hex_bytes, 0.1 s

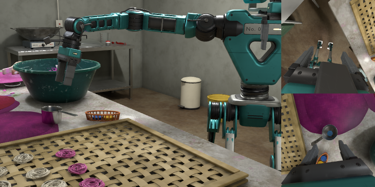R -287 246 1228, -22 96 -15, -59 -1 81, 67. L 413 89 975, 0 100 0, -98 0 18, 94. Camera 405, 0 23 97, 100 -1 0

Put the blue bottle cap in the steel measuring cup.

800800800800800800004800800800800800800000
